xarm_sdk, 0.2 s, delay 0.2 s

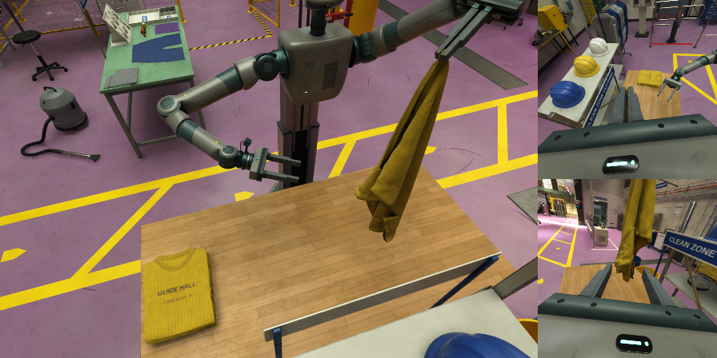R 534 -257 461, 42 89 -17, 91 -42 0, 71. L 695 24 928, 26 -77 -58, -95 -32 0, 5. Base. Camera 1207 -523 1248, -64 15 -75, 28 96 -4
right.set_servo_cartesian([534.4, -256.8, 460.6, -179.4, -79.9, 64.3])
right.set_gripper_position(468)
left.set_servo_cartesian([694.9, 23.9, 927.6, -179.9, -54.9, -71.4])
left.set_gripper_position(30)
base.move(0.0, 0.0, 0.0)

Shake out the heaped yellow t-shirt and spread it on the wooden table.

right.set_servo_cartesian([538.3, -241.3, 424.0, -178.5, -80.1, 61.9])
left.set_servo_cartesian([695.5, 22.1, 927.6, -180.0, -54.9, -59.2])
left.set_gripper_position(0)
base.move(0.0, -0.1, 0.0)
